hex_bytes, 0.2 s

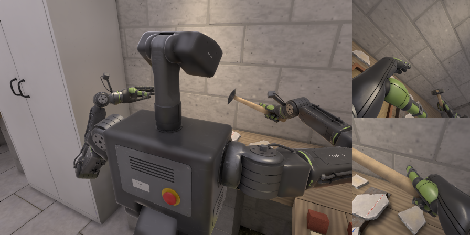R 401 426 891, -42 83 36, 42 -18 89, 0, tips 64 97 77, 21 34 65, 6 34 57, -11 33 52, -28 42 69. L -131 280 943, 99 0 -11, -11 -6 -99, 96, tips 15 12 123, 21 -106 124, 4 -106 125, -13 -107 122, -28 -104 102. Base. Camera 603, -1 41 91, 100 2 0

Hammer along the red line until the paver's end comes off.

532784A4C88C54777DFFF8008008008008008008008008008008008008008008008008017F8800800800000800800800800800800800800800800800800800800800800800800
